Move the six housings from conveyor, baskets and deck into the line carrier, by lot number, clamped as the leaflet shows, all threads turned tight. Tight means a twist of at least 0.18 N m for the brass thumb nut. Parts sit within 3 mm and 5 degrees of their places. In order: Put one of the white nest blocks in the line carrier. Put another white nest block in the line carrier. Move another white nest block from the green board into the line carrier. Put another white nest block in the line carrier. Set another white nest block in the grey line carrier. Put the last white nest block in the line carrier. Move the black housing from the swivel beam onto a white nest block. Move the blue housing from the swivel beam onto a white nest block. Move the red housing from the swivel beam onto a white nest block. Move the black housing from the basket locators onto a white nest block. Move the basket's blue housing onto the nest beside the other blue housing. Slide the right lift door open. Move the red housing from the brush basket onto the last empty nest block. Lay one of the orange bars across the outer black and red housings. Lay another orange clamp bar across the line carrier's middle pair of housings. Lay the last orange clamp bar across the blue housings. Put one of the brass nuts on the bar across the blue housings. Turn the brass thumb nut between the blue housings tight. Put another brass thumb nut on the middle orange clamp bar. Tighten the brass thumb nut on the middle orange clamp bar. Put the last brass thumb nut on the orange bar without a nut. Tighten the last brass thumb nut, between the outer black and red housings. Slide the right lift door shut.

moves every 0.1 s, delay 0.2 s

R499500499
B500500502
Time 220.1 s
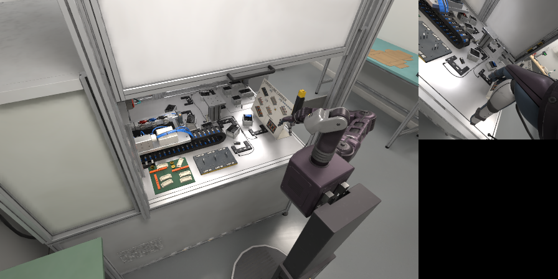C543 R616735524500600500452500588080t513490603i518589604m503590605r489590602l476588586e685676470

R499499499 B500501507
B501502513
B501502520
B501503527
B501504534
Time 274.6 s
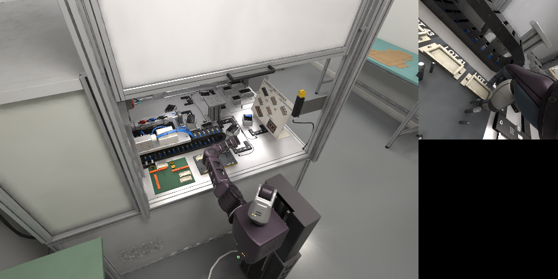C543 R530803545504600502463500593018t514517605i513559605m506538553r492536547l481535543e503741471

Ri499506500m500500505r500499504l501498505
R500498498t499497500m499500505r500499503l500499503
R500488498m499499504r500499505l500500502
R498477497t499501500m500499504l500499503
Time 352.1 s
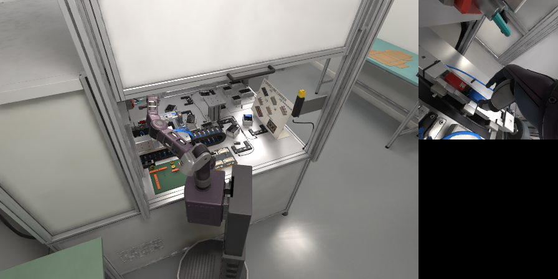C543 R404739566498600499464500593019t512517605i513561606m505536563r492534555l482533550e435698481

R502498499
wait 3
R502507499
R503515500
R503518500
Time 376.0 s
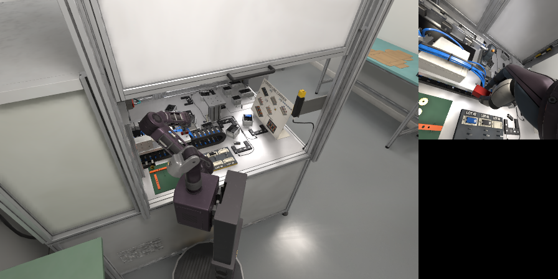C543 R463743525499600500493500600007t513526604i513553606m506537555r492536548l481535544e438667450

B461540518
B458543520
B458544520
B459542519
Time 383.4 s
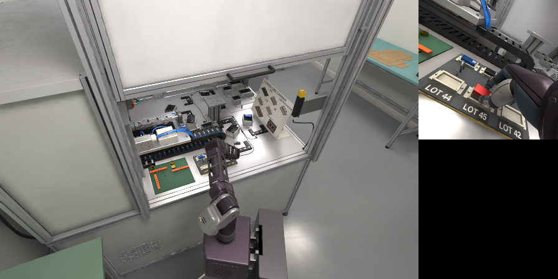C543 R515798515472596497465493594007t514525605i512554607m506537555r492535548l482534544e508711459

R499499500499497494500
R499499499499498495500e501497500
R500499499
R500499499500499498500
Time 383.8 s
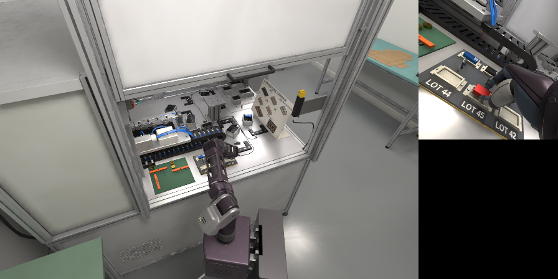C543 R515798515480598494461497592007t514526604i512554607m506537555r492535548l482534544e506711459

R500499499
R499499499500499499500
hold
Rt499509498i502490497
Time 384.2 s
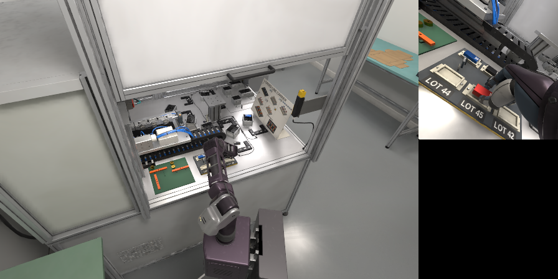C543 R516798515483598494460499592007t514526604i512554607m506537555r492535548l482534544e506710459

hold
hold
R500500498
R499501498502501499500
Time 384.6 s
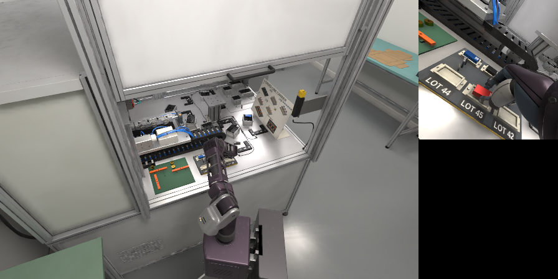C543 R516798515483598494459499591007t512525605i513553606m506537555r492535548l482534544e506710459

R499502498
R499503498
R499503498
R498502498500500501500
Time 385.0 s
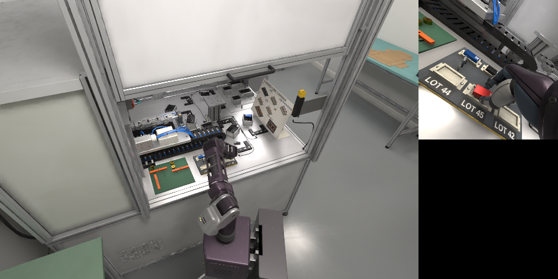C543 R515798515484599496460498592007t512525605i513553606m506538555r492535548l482534544e506710459

R498501498500500502500
R499502498498500505500
R500503499498500505500t502510497
R501503500498500505500
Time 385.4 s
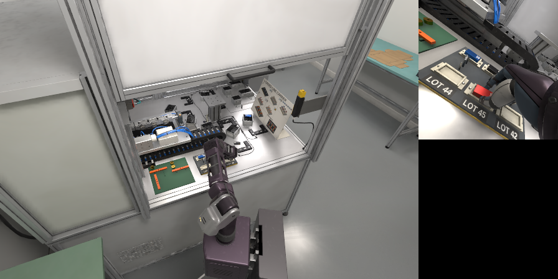C543 R515800515481598495460497592007t512525605i513553606m506538555r492535548l482534544e507711459

hold
hold
hold
hold
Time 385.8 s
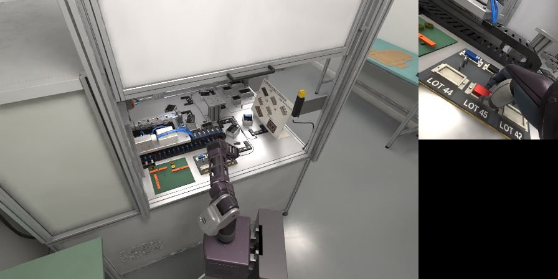C543 R515800515476597493461497592007t513525604i513553606m506538555r492535548l482534544e510712459

Rt500505499i500495499
Rt499500500i500499500
Rt500498500i500502500
Rt500496500i500504500
Rt500493500i500508499m500500502r500500502l500500501
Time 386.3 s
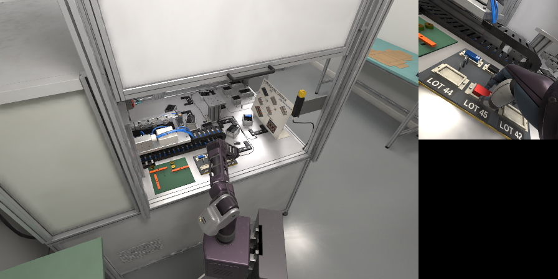C543 R515800515476597493461497592008t513525605i513554607m506538555r492535548l482534544e510712459

Ri500506499r500500503
Rt500498500m500498504r500499503l500499504
Ri499505499m499499505r500500503
R499495500
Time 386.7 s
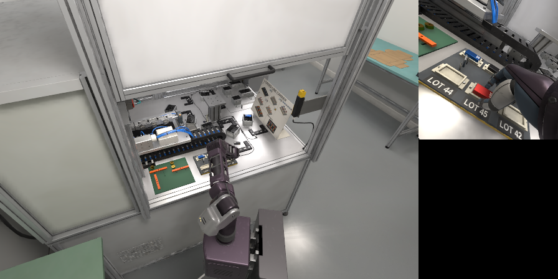C543 R515800515476597493461497592016t513518605i513557605m506537557r492535551l482534545e510712459

R499484500i499505500m500501503r500500502
R497472497i499504500m500500502l500500501
R493461493500501499500i500500501r500500502l500500501
R486457486500502498500i500498501m500500501r500500501l500500501
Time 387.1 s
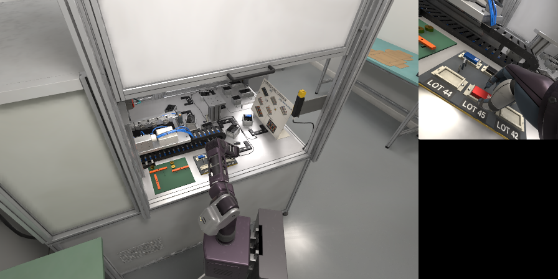C543 R515795515476597493461497592017t513519605i512562605m505537561r492535553l482533548e506709459

R478459478501503497500i500497501
R472462471501504496500i500497500r500499501l501500501
R469465468501505495500
R468466468500505495500
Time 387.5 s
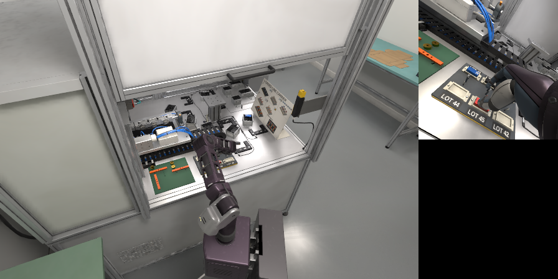C543 R509780509479598495464497593016t513519605i513560606m505536562r492535554l482533549e494700455

R467466467500505495500
R467466467500504495500
R468467467501504495500e465472454
R469467467501505495500
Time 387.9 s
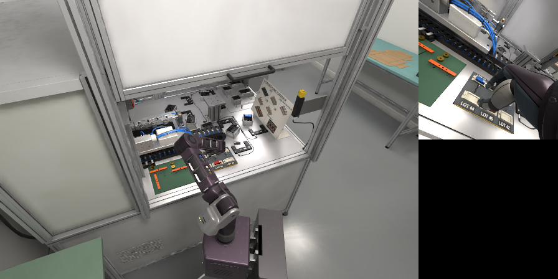C543 R496767497486599497471498596015t513519605i513559606m505536562r492534555l482533550e475687441

R469467467500505495500
R469467468500504495500
R471469470500504495500
R476473474500504495500
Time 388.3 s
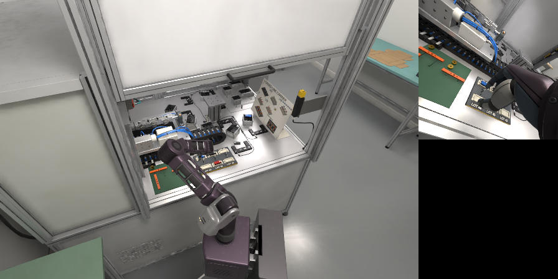C543 R482752482493600500477499597015t513519605i513559606m505536562r492534555l482533550e458675415

R481479480500503496500
R488486487
R494494493
R499498498500500500500
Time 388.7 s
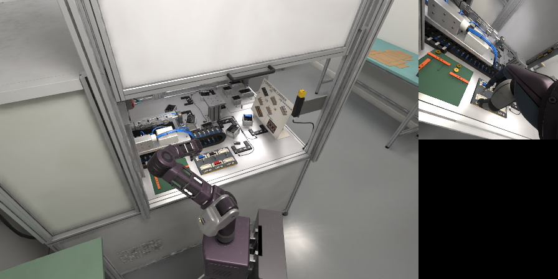C543 R474743474498600500482499598015t513519605i513559606m505536562r492534555l482533550e455670398

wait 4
R501500498
hold
hold
hold
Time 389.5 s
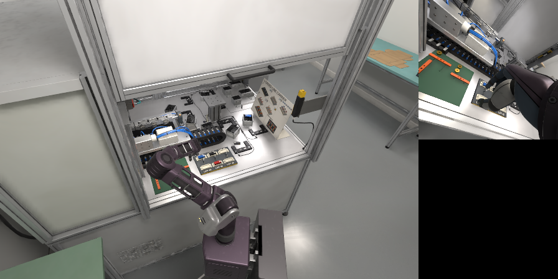C543 R474743474498600500482500598015t513519605i513559606m505536562r492534555l482533550e455670398

B499499500
B495495499
B489489498
B483483497
B478478496
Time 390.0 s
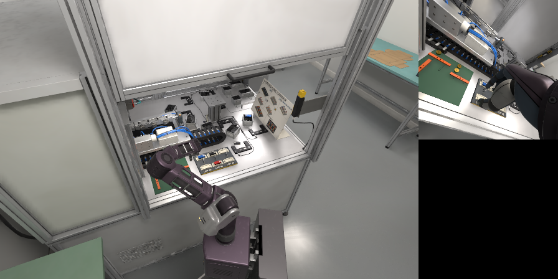C543 R475742475499600500482499598015t513519605i513559606m505536562r492534555l482533550e456670399

B473473495
B468468495
B464464494
B461460493
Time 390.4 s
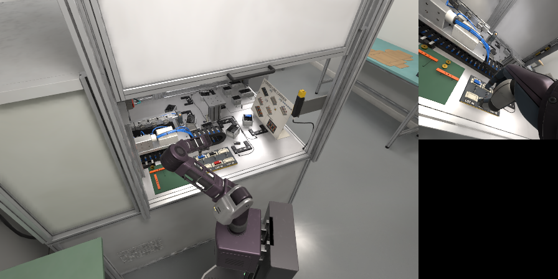C543 R492743486499600500483500599015t513519605i513559606m505536562r492534555l482533550e471670411

B458457493
B454454492
B452453492
B451451492
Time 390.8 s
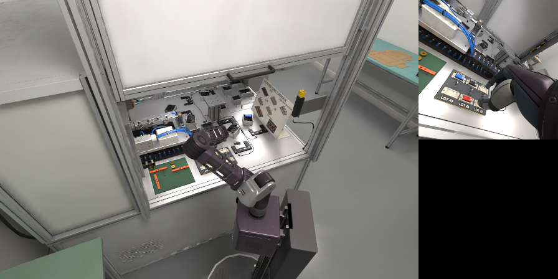C543 R516743503499600500485500599015t513519605i513559606m505536562r492534555l482533550e494670427

B451451491
B451451491
B450450492
B452452492
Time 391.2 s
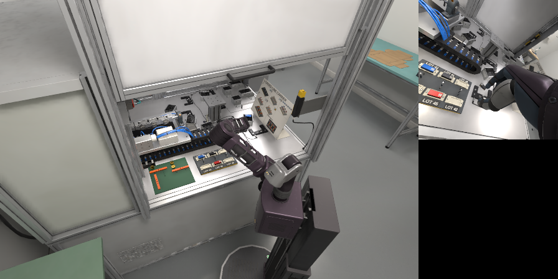C543 R545743521499600500488500599015t513519605i513559606m505536562r492534555l482533550e521670446

B455455492
B456457492
B459459493
B464463494
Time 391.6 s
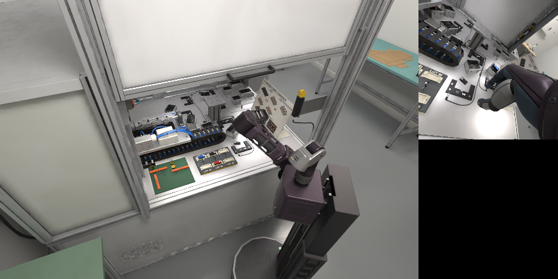C543 R570743535498600500490500600015t513519605i513559606m505536562r492534555l482533550e541670459

B468468495
B473473495
B478478496
B483483497
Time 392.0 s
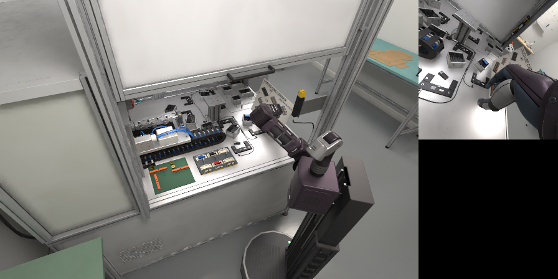C543 R594743549498600500492500600015t513519605i513559606m505536562r492534555l482533550e565670474

B489488498
B495494499
hold
hold
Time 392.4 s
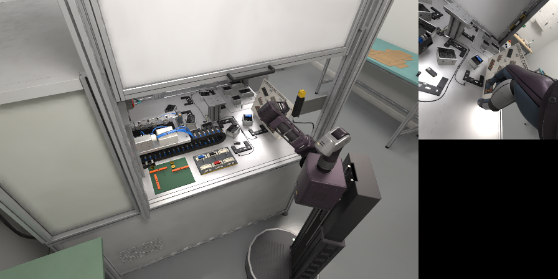C543 R601743553498600500493500600015t513519605i513559606m505536562r492534555l482533550e573670479

hold
hold
R501501500500499500500i500501500
R498504499500496500500t500488500i500513500
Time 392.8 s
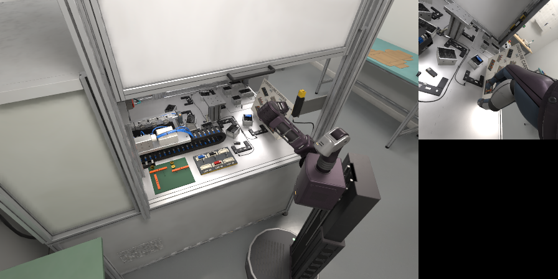C543 R600743553499600500493500600015t513519605i513559606m505536562r492534555l482533550e572670479

R494509497500492500500t500484500i500516500
R490515497499488499500
R488519497499484499500
R487521497498482499500
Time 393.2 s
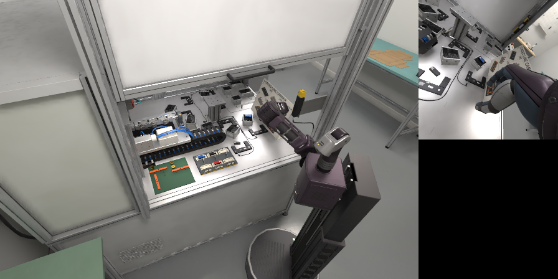C543 R599745552499600500485500599033t513508605i513571606m505536562r492534555l482533550e572671480

R486523497498481499500
R485524499499480499500
R485525501500480499500
R484526505501480499500e500518520
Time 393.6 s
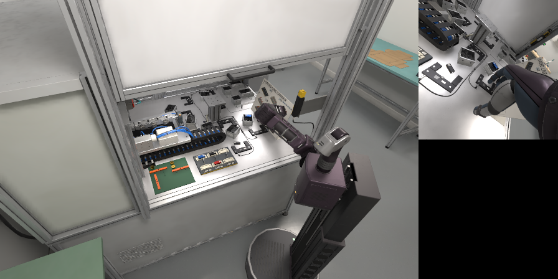C543 R593754552501600497461503592039t513503605i513575606m505537562r492534555l482533550e571676485

R483526509502480500500
R482527511502481500500
R482528512502481500500
R482528512502480500500
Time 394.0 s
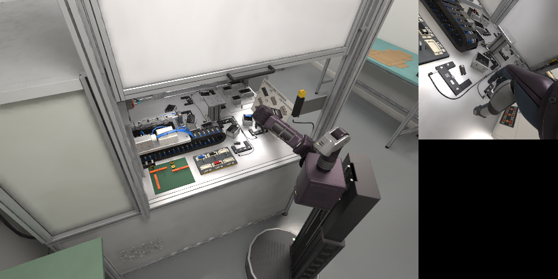C543 R586766556503600500434502575040t513503605i513575606m505537562r492534555l482533550e570687494

R482527512503480500500
R481526512503481500500
R479526511503481501500
R476524509503481501500e505525515
